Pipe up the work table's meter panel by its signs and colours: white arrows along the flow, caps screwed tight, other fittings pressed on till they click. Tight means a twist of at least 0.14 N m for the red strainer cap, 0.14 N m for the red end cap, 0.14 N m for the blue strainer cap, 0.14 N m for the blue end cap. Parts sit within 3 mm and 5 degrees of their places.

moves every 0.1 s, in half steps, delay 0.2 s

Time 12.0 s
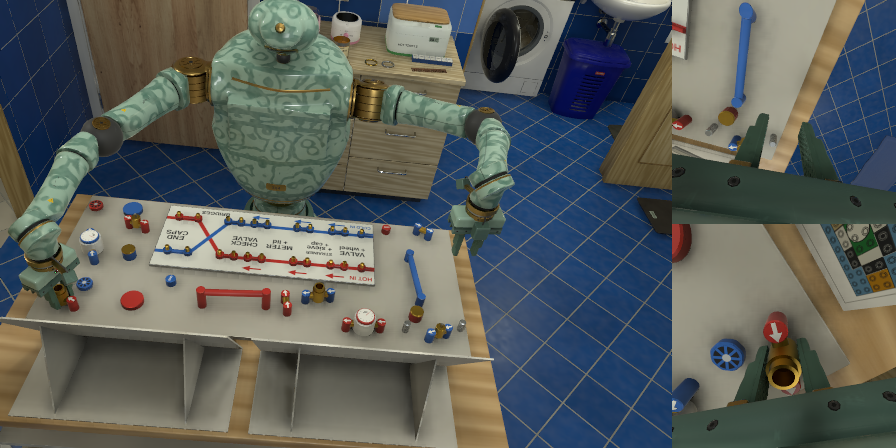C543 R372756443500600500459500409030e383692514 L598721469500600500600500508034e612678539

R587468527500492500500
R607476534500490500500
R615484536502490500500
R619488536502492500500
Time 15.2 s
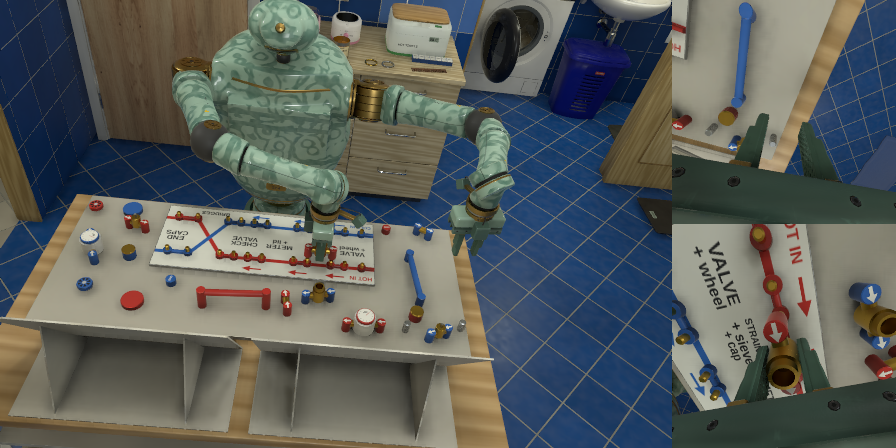C543 R516748482500600500497500400030e448685507 L598721469500600500600500508034e612678539

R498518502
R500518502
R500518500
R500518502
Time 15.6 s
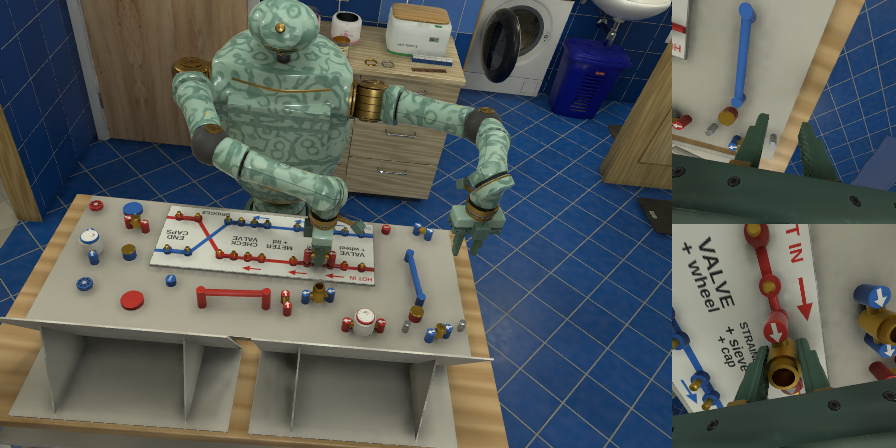C543 R515752481500600500497500400030e449688507 L598721469500600500600500508034e612678539

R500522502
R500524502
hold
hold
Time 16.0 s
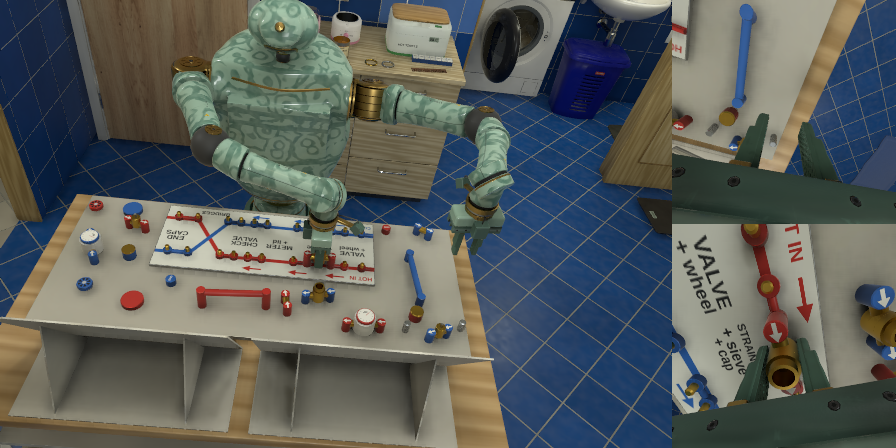C543 R515753481500600499497499400030e448688507 L598721469500600500600500508034e612678539

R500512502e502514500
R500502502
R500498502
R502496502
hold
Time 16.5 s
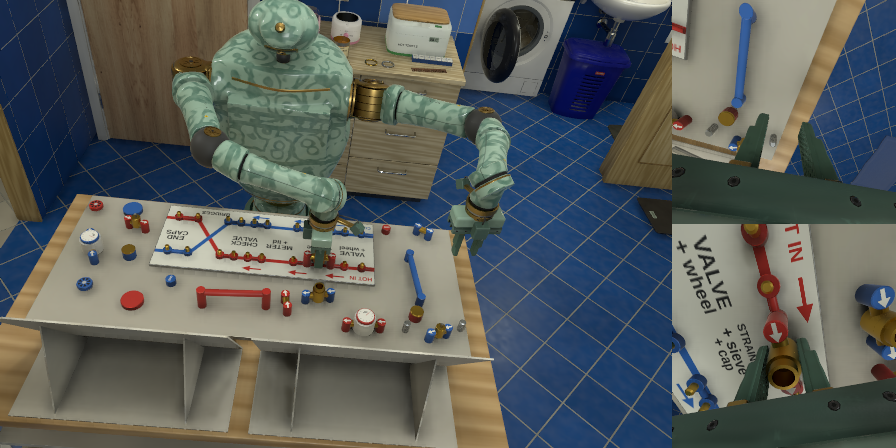C543 R515753481500600499497499400030e448689506 L598721469500600500600500508034e612678539

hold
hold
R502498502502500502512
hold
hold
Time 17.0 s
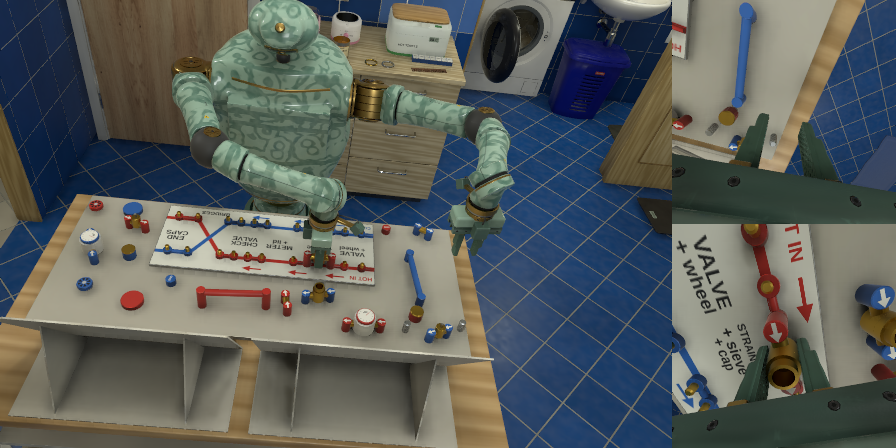C543 R515753481500600499497499400030e448689507 L598721469500600500600500508034e612678539

R498496500
R498484500
R498468502
R500450502
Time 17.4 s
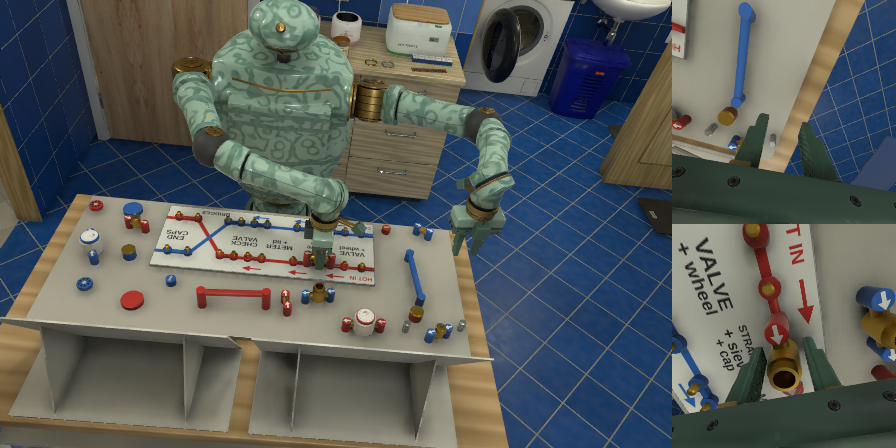C543 R516752481499600500497500400042e449688507 L599721469500600500600500508034e612678539

R498438500
R498444502
R500460502
R500480500
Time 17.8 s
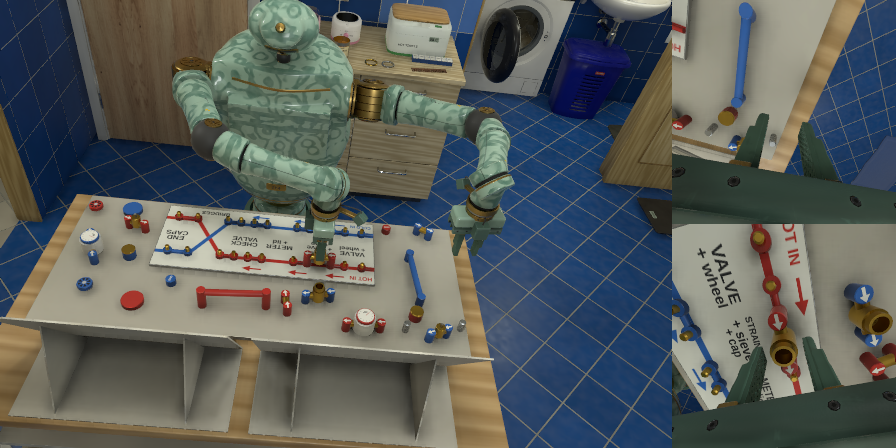C543 R515741481500600500497500400042e448681507 L599721469500600500600500508034e612678539

hold
hold
hold
B500502500
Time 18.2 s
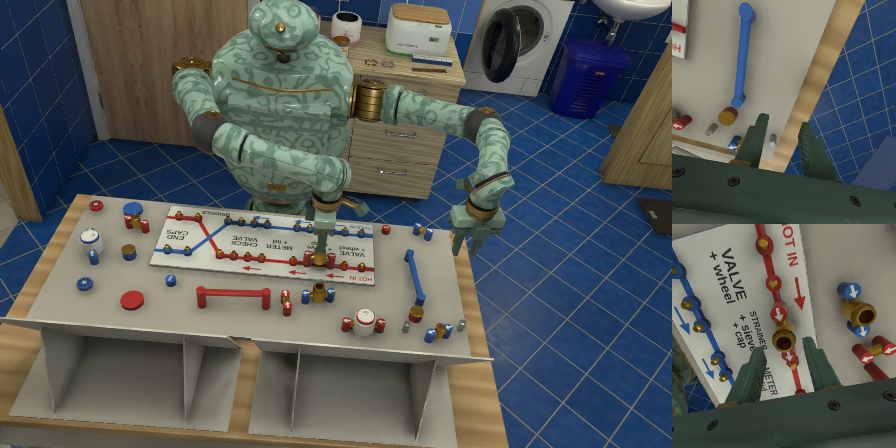C543 R516737481500600500497500400042e449679507 L598721469500600500600500508034e612678539

B498509500
B496518500
R504498504 B495526500
B494533500
B493539499
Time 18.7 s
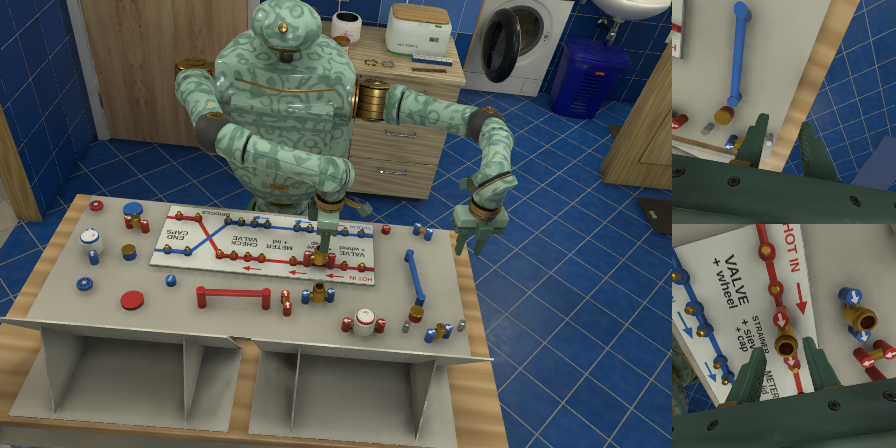C543 R521737482500600500497500400042e455679509 L603721470500600500600500508034e619678540

B492542499
B492543500
B492542500
B493538500
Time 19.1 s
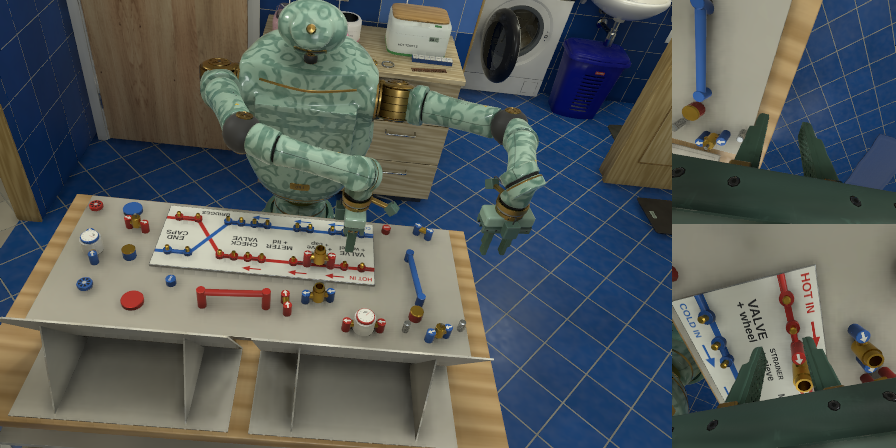C543 R538737485500600500497500400042e473679511 L621721472500600500600500508034e637678543

B493533500
B495526500
B497517500
B499508500
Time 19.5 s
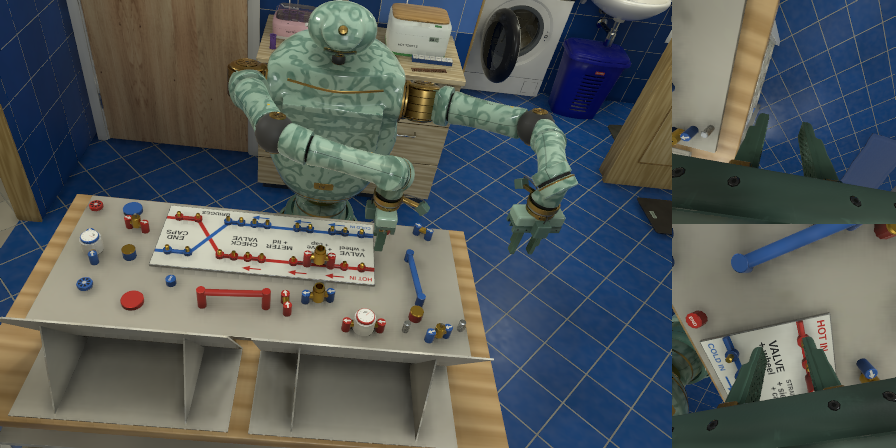C543 R554737487499600500497500400042e488679514 L637721475500600500600500508034e652678545

hold
hold
hold
hold
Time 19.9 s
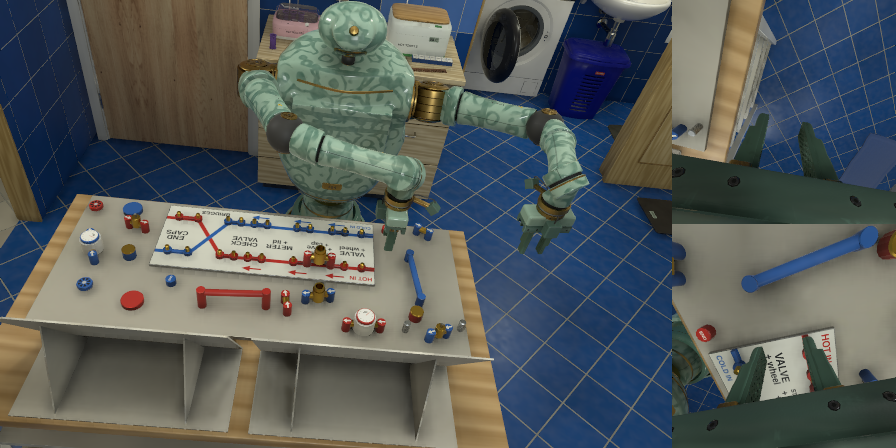C543 R557737487500600500497500400042e490679514 L640721475500600500600500508034e654678545

hold
hold
R486500491500498500500
R471500479500496500500
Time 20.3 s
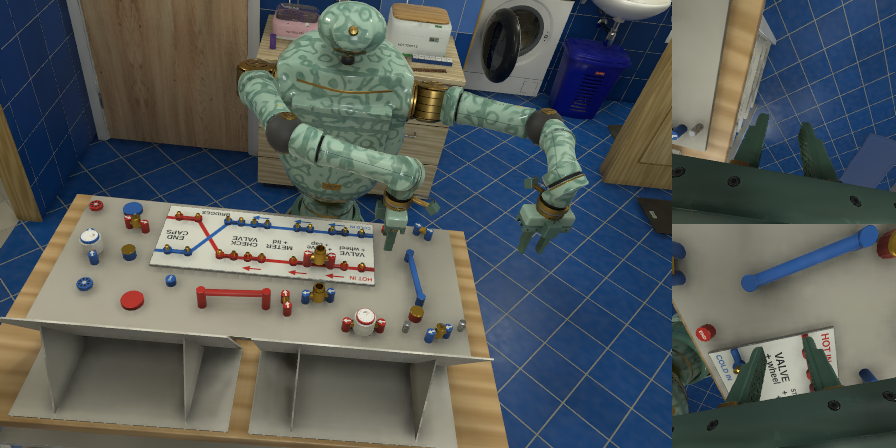C543 R557737487500600500497500400042e490679514 L640721475500600500600500508034e654678545

R451502462500494500500
R434502448500490500500
R422502439500490500500
R413502433500488500500
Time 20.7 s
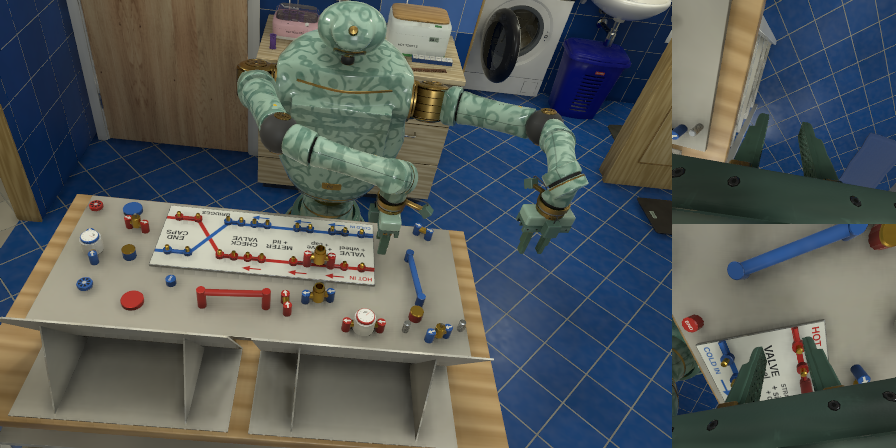C543 R549738481499600500501500400042e483679512 L640721475500600500600500508034e654678545

R411504431500488500500
R413504431498488500500
R420508437498490500500
R426510443500490500506
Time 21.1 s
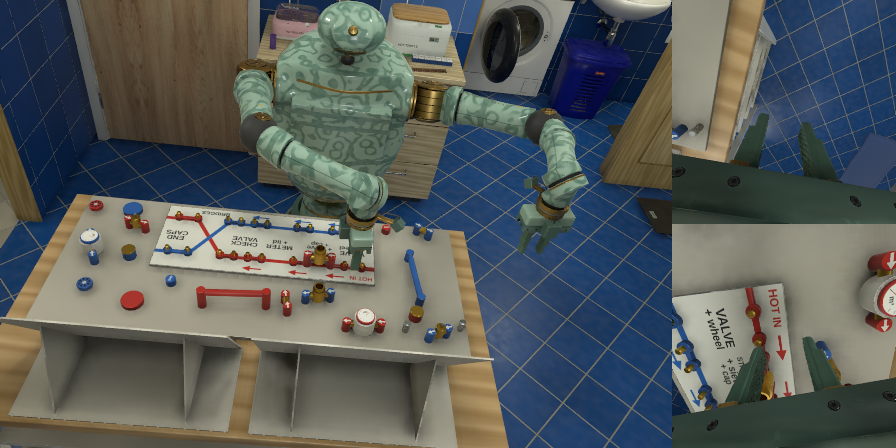C543 R530738467500600500510500400042e472679510 L640721475500600500600500508034e654678545

R446516458500492500500
R469518477
R488510490
hold
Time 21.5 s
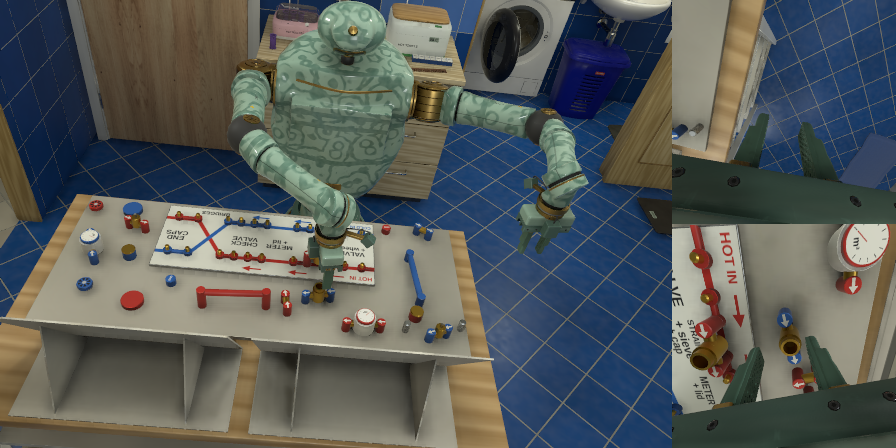C543 R516741456500600500516500401048e468681509 L640721475500600500600500508034e654678545

hold
hold
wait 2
R498514502
R498530502500498500500
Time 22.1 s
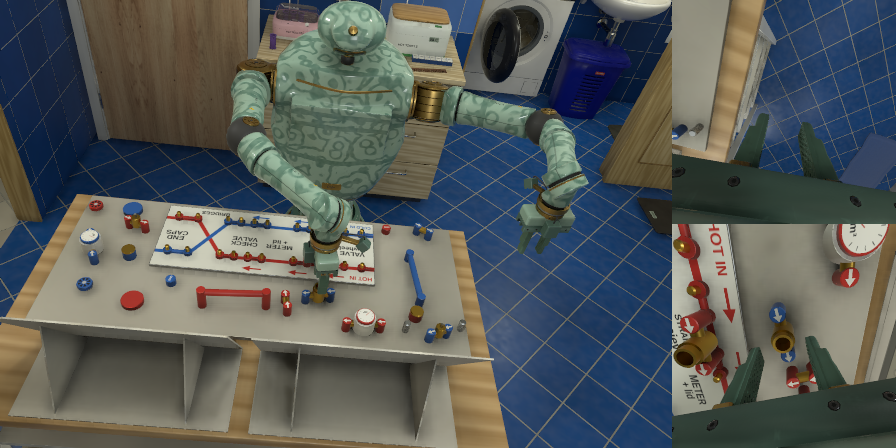C543 R515742455500600500516500401048e468682509 L640721475500600500600500508034e654678545

R498546500
R498554500
R500550502
R500538502
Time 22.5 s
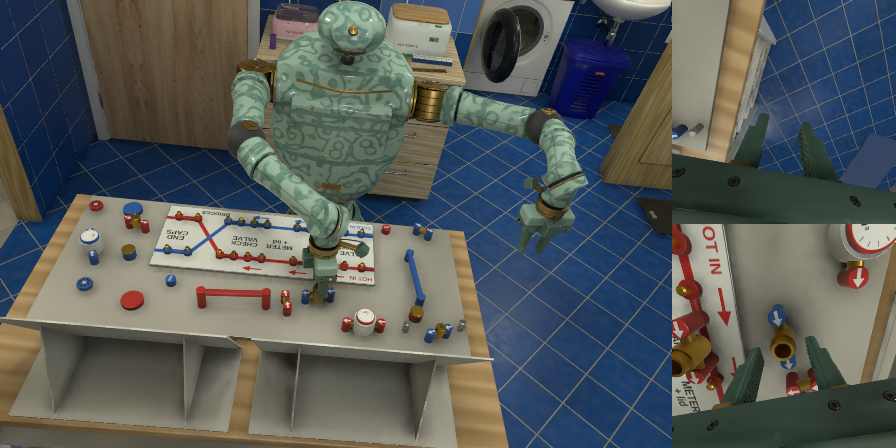C543 R515750455499600500517500401048e468687509 L640721475500600500600500508034e654678545

R500520500
R500508500
hold
R500500502
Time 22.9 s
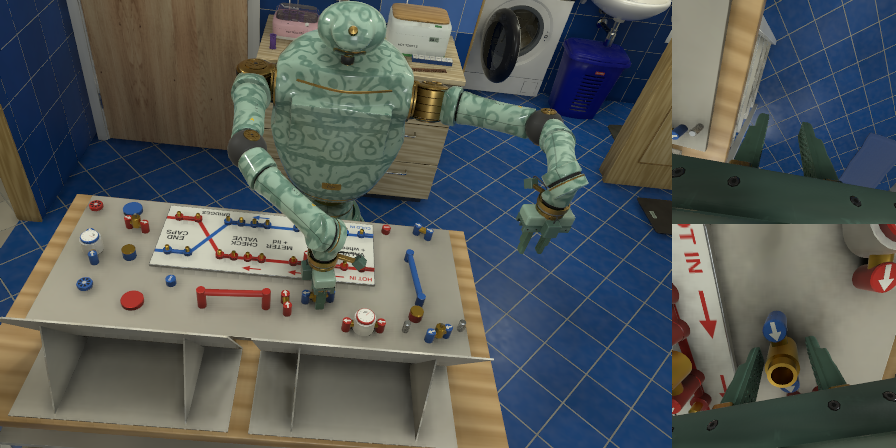C543 R515757455499600500517500401048e469690509 L640721475500600500600500508034e654678545

R500498502500500498470
hold
hold
hold
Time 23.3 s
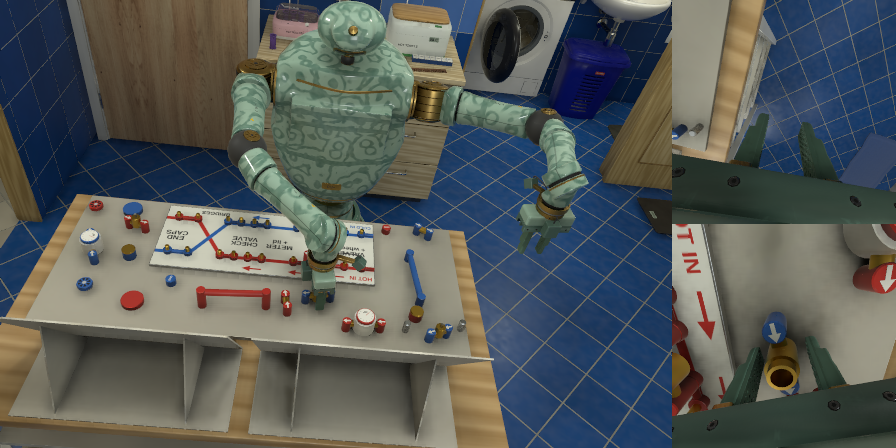C543 R515757455500600500517500401033e468690509 L640721475500600500600500508034e654678545

hold
hold
R498480502
R498456506
R499426520500502502500
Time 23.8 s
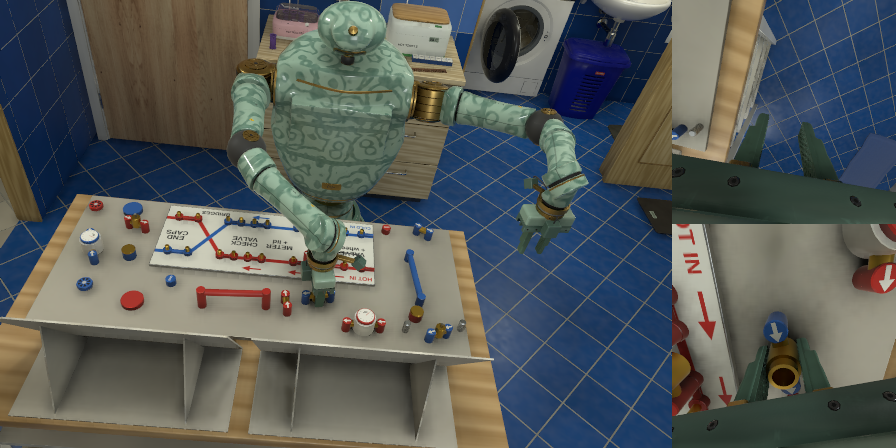C543 R515756455500600500517500401030e468690509 L640721475500600500600500508034e654678545

R500410542500504502500
R501422574500508500500e442452506
R500446604500510500500e430470509
R501472620502510500500e436482510
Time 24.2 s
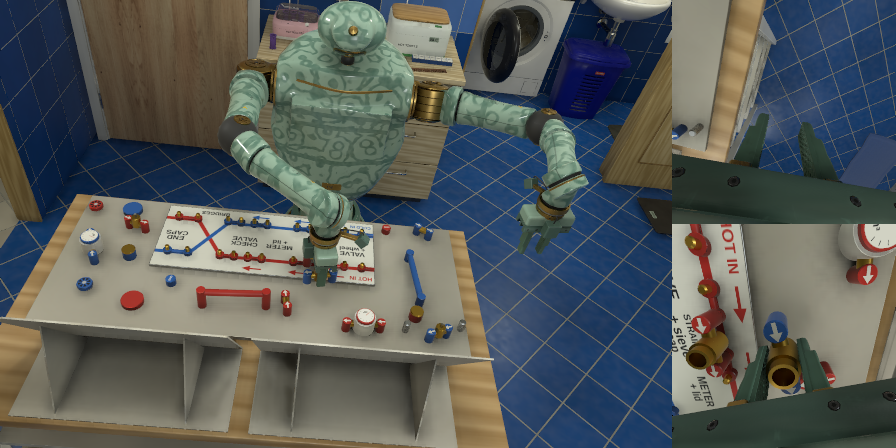C543 R515740464500600499514499401030e459679510 L640721475500600500600500508034e654678545

R501488626502512500500e448492510
R501496628502512502500
R501502628502512502500
R500516618502512500500
